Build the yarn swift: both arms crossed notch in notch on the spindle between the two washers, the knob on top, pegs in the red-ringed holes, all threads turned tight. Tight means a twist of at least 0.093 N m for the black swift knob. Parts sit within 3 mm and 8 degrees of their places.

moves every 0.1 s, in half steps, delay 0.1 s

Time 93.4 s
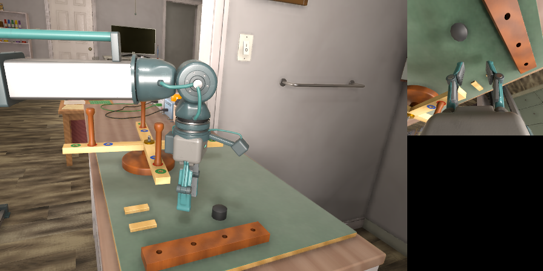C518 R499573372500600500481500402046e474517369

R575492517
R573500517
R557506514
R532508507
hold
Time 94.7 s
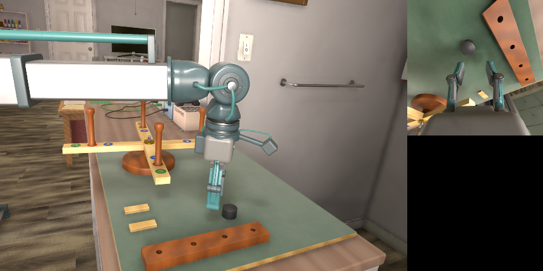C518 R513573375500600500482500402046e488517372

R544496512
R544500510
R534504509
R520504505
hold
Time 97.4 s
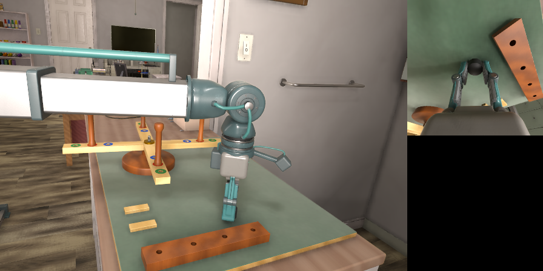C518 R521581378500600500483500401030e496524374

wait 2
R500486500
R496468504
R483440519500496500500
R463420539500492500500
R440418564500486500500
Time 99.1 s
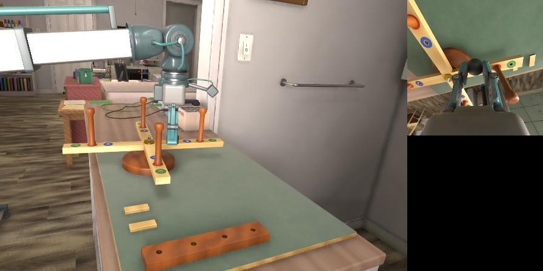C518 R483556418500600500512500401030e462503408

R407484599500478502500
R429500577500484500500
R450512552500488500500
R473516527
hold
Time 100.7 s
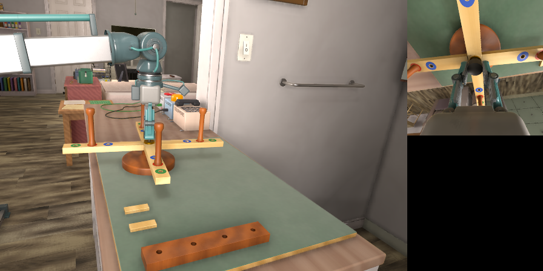C518 R467562436500600500525500403030e445507424

hold
R500504500500546500500
R500504500500594500500
R500504500500632500500
R500504500500648500500
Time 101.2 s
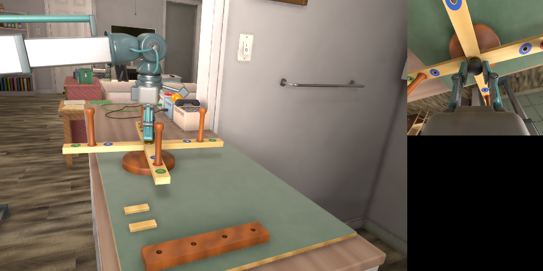C518 R467562436500600500498500400030e445508424

R500504500500652500500
R500504500500654500500
R500504500500654500500
R500504500500654500500
R500504500500656500500
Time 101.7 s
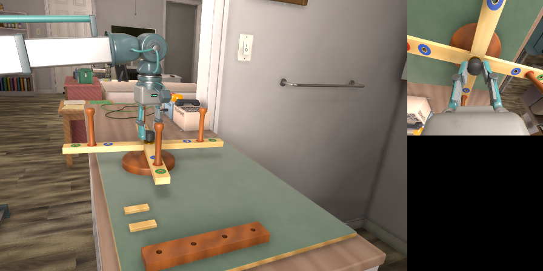C518 R467562436500600500414500449030e446508424

R500504500500656500500
R500504500500656500500
R500504500500654500500
R500504500500654500500
R500504500500654500500
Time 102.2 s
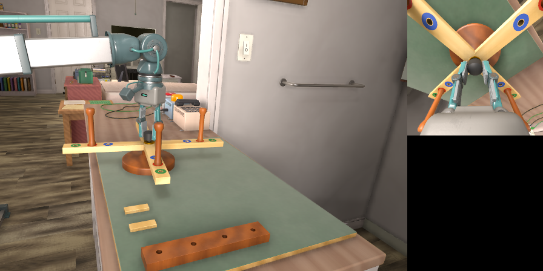C518 R467562436500600500413500549030e446508424

R500504500500656500500
R500504500500656500500
R498504500500656500500
R498504500500654500500
R498504500500654500500
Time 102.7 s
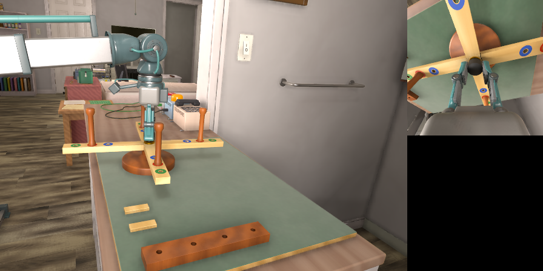C518 R468562436500600500499500600030e446508424

R498504500500654500500
R498504500500656500500
R498504500500656500500
R498504500500656500500
R498504500500654500500
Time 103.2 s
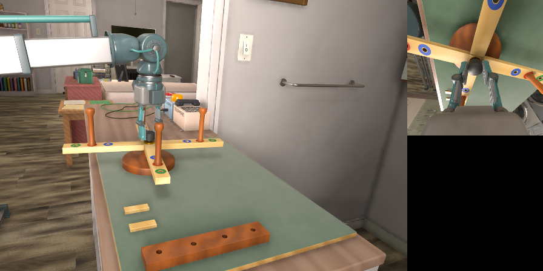C518 R467562435500600500586500551030e446508424

R498504500500654500500
R498504502500654500500
R498504502500654500500
R500504502500644500510
R500504502500606500500
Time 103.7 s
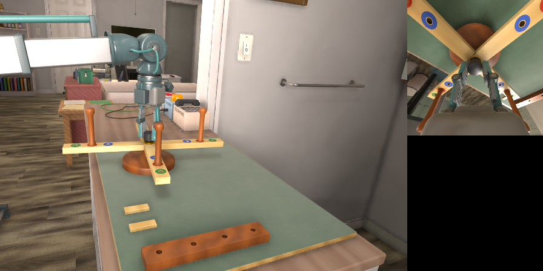C518 R467562435500600500588500452030e445508424

hold
hold
hold
hold
hold
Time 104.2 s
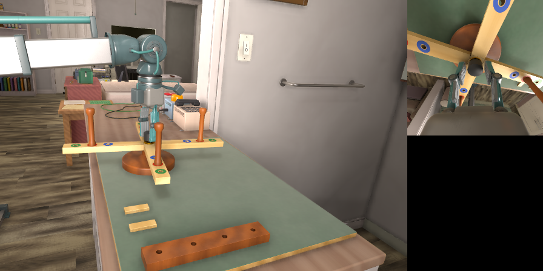C518 R467563436500600500565500424040e445508424

hold
R500500498500454500500
R500500498500408500500
R500500498500370500500
R500500500500354500500
R500500500500348500500
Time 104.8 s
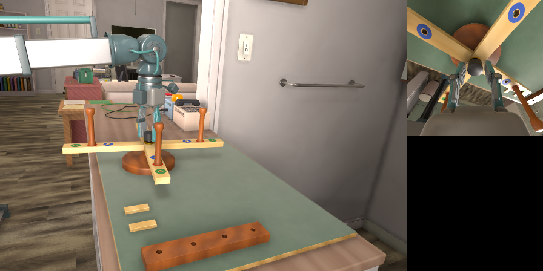C518 R467563436500600500588500453040e445508424

R500500500500346500500
R500500500500346500500
R502500500500346502500
R502500500500348502500
R502500500500348500500
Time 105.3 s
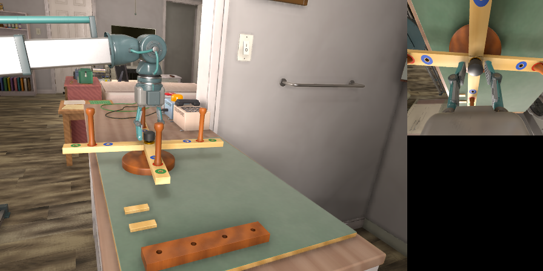C518 R467563435500600500586500552040e445508424

R500500500500346500500
R500500502500346500500
R500500502500346500500
R500500502500346500500
R500500500500346500500
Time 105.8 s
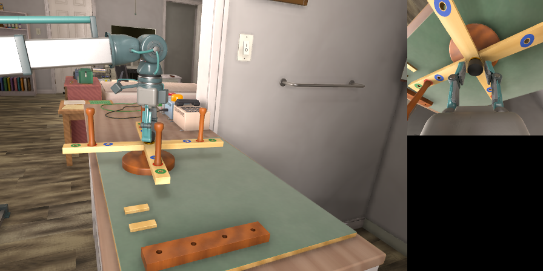C518 R468563436500600500499500600040e446508424

R500498500500346500500
R500498500500346500500
R500500500500348500500
R498500500500348500500
R498500500500346500500
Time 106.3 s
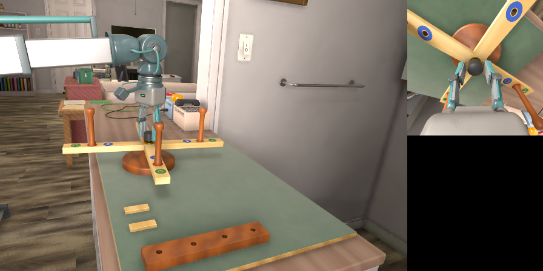C518 R468562436500600500413500549040e446508424

R498500500500346500500
R500500500500346500500
R500500500500346500500
R500500500500346500500
R500500500500346500500
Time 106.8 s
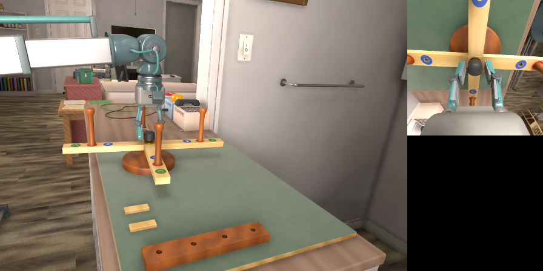C518 R467562436500600500414500450040e446508424

R500500500500348500500
R500500500500350500500
R500500500500358500500
R500500500500396500500
R500500500500440500500
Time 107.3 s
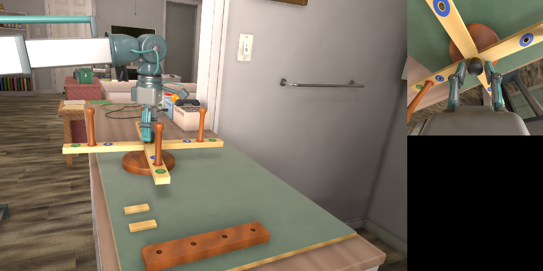C518 R467562436500600500498500400040e446508424

hold
R500500500500492500488
hold
hold
hold
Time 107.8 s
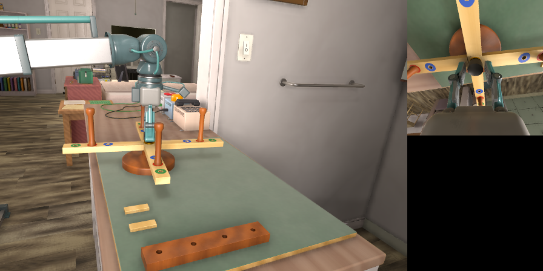C518 R467562436500600500525500403039e446508424

hold
hold
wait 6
R500500502500546500500
R498500502500592500500
R498500502500632500500
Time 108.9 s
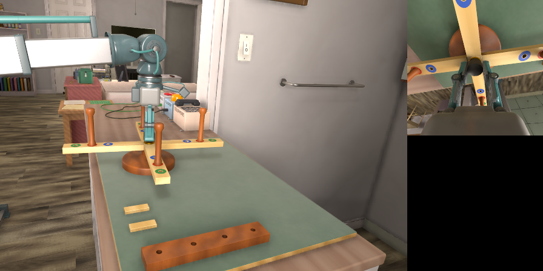C518 R467562436500600500515500401031e446508424

R500500502500646500500
R500500502500652500500
R500500502500654500500
R500500502500654500500
R500500502500654500500
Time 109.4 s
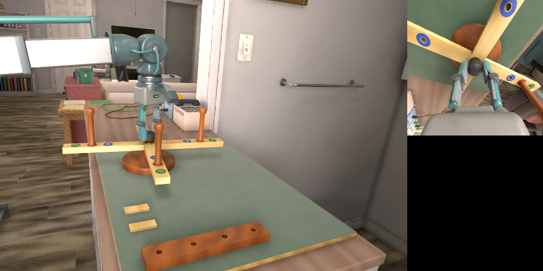C518 R467562436500600500425500433031e446508424

R500500502500654500500
R500500502500654500500
R500502502500654500500
R500502502500654500500
R500502502500654500500
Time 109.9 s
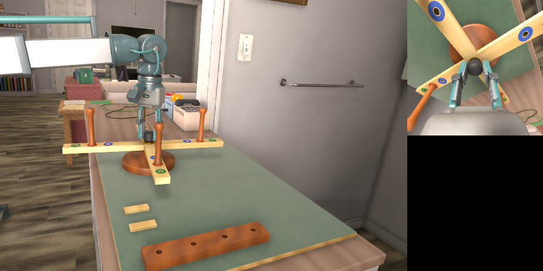C518 R467562436500600500405500531031e446508424

R500502502500652500500
R500502502500652500500
R500502502500654500500
R500502502500654500500
R500502500500654500500
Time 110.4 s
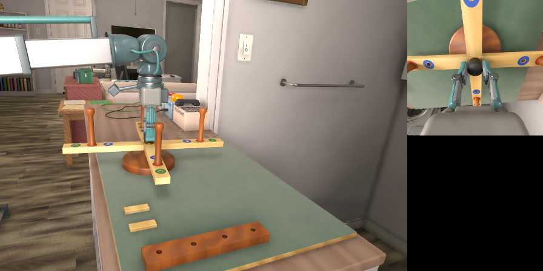C518 R467563436500600500479500598031e446508424

R500502500500654500500
R500502500500654500500
R500502500500654500500
R500502502500654500500
R500502502500654500500
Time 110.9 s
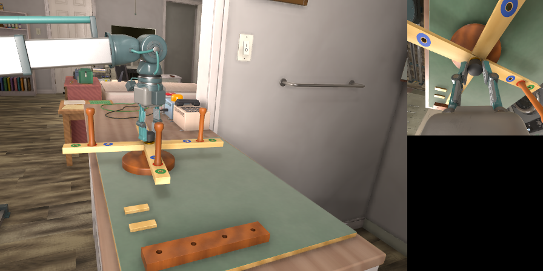C518 R467563436500600500574500568031e446508424

R500502502500654500500
R500502500500654500500
R500502500500652500500
R500502500500650500500
R500502502500642500509
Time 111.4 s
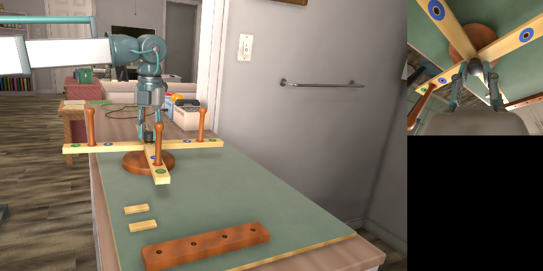C518 R467563436500600500596500471031e446508424

R500502502500604500500
R500500500500560500500
hold
hold
R500500500
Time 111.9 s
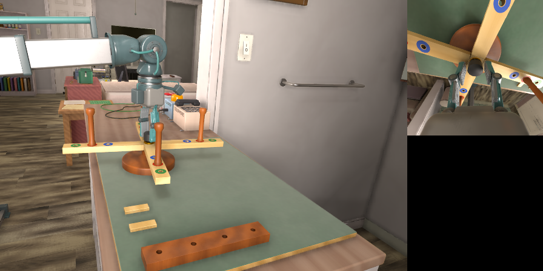C518 R467563436500600500566500424040e446508424

hold
hold
R500500500500454500500
R500500500500408500500
R500500500500368500500
R500500500500354500500
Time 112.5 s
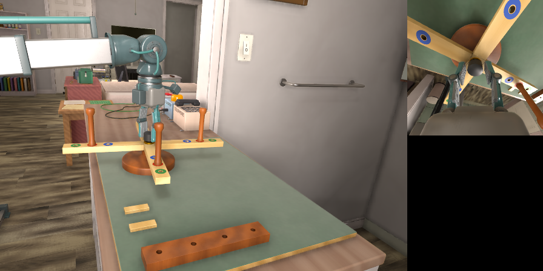C518 R467563436500600500583500445040e446508424

R500500500500348500500
R500500500500348500500
R500500500500346500500
R500500500500346500500
R500500500500346502500
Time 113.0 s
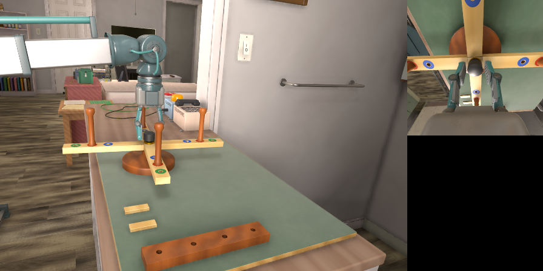C518 R467563436500600500591500542040e445508424

R502500500500346502500
R502500500500346500500
R500500500500348500500
R500500500500348500500
R500500500500346500500
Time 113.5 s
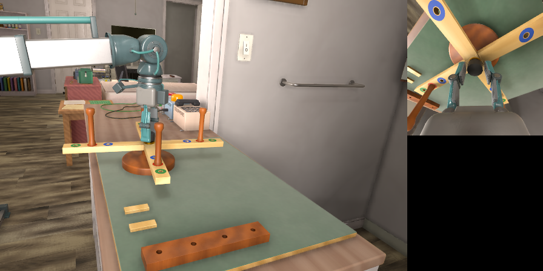C518 R467563436500600500509500600040e446508424

R500500502500346500500
R500500502500346500500
R500500502500346500500
R500500500500346500500
R500500500500346500500
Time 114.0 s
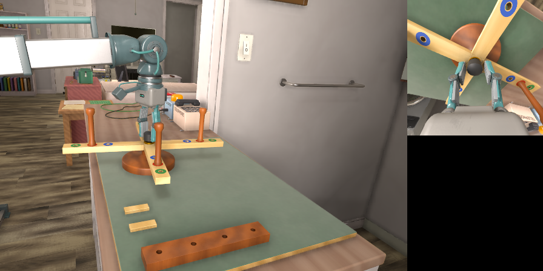C518 R467563436500600500418500558040e446508424

R498500500500346500500
R498500500500348500500
R498500500500348500500
R500500500500346500500
R500500500500346500500
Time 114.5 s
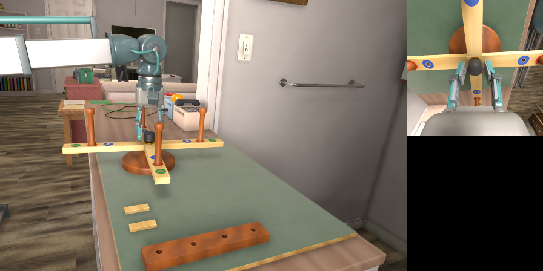C518 R467563436500600500409500459040e446508424

R500500500500346500500
R500500500500348500500
R500500498500348500500
R500500498500358500500
R500500498500396500500
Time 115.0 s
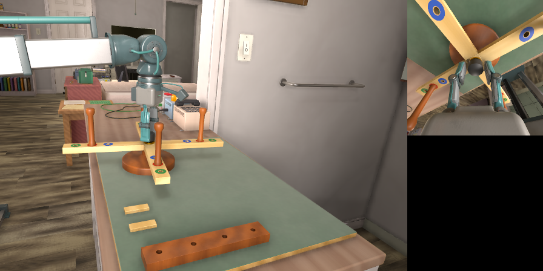C518 R467563436500600500489500401040e445508424

R500500500500440500500
hold
R500500500500492500489
hold
hold
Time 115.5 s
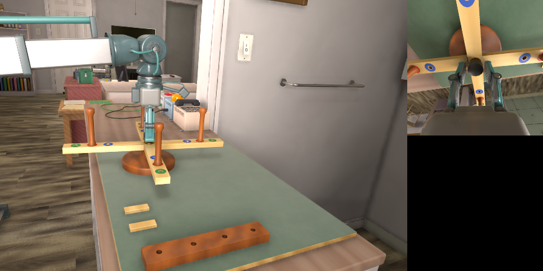C518 R467563436500600500525500403038e445508424

hold
hold
hold
R500500502500546500500
R500500502500592500500
R500500502500632500500
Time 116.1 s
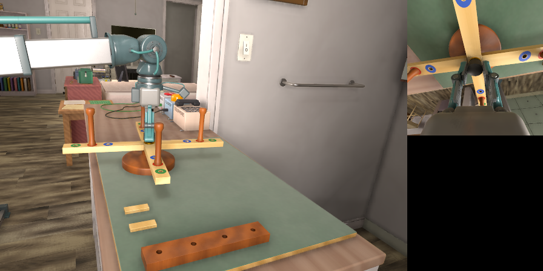C518 R467563436500600500515500401031e445508424

R500500502500646500500
R500500502500652500500
R500502502500654500500
R500502502500654500500
R500502502500654500500
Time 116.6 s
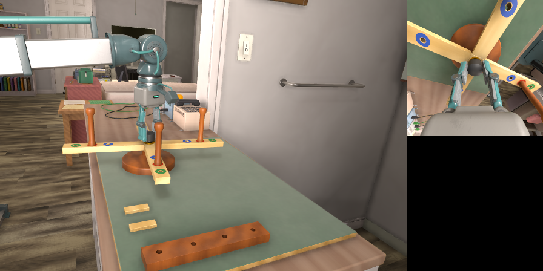C518 R467563436500600500425500433031e446508424

R500502502500654500500
R500502502500654500500
R500502502500654500500
R500502502500652500500
R500502502500652500500
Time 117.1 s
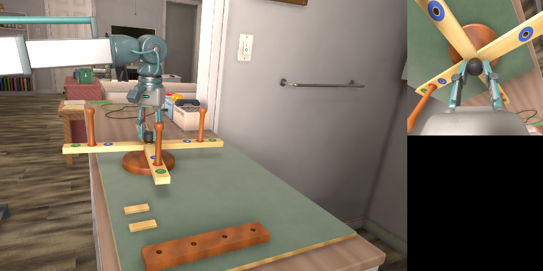C518 R467563436500600500405500531031e446508424

R500502502500654500500
R500502502500654500500
R500502500500654500500
R500502500500654500500
R500502500500654500500
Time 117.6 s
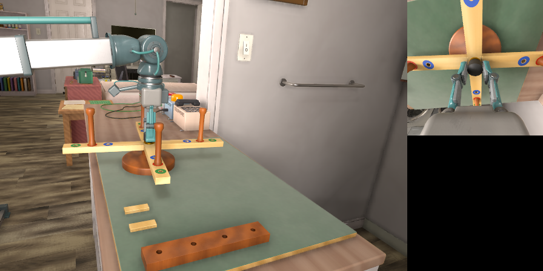C518 R467563436500600500478500598031e446508424

R500502502500654500500
R500502502500654500500
R500502502498654500500
R500502502498654500500
R500502502500654500500
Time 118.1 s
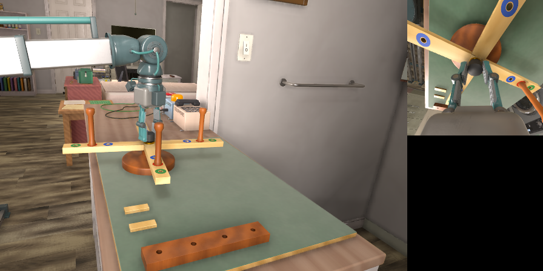C518 R467563436500600500574500568031e446509424

R500502502500654500500
R500502502500652500500
R500502502500652500500
R500502502500652500500
R500502502500642498509
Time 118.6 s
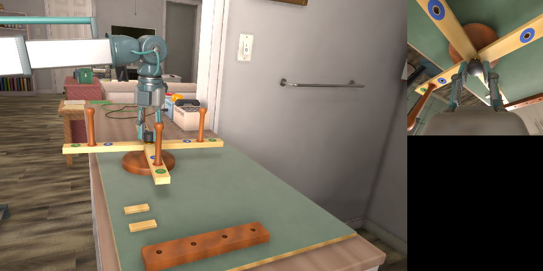C518 R467563436500600500596500471031e446509424

R500502502500604500500
R500502502500560500500
hold
hold
hold
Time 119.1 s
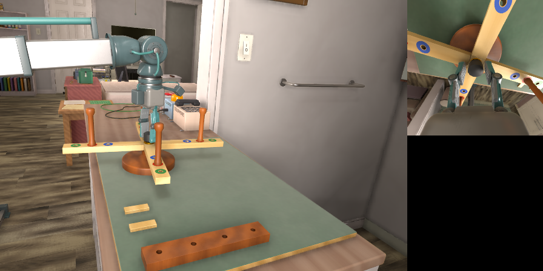C518 R467563436499600500565500424040e446509424

hold
hold
R500498498500454500500
R500498498500408500500
R500500498500368500500
R500500500500354500500
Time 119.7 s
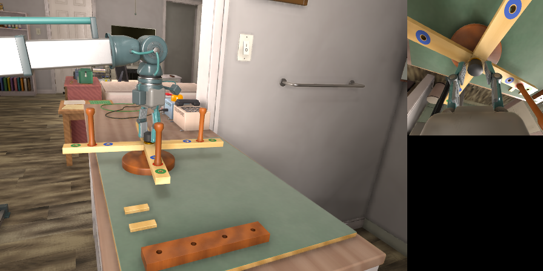C518 R467563436500600500583500444040e446509424

R500500500500348500500
R500500500500348500500
R502500500500346500500
R502500500500346500500
R502500500500346500500
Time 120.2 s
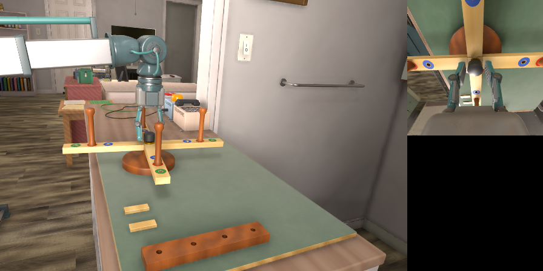C518 R467563436500600500591500542040e446509424

R500500500500346500500
R500500500500346500500
R500500502500346502500
R500500502500346502500
R500500502500348502500
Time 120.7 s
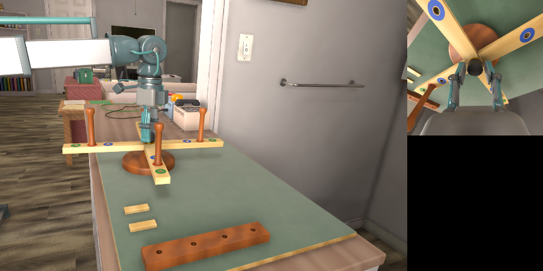C518 R468563436500600500509500600040e446509424

R500500500500348500500
R500500500500346500500
R500500500500346500500
R500500500500346500500
R500500500500346500500
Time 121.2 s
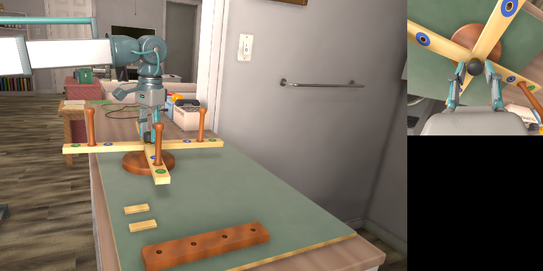C518 R468563436500600500418500558040e446509424

R498500500500346500500
R498500500500346500500
R498500500500346500500
R500500500500348500500
R500500500500348500500
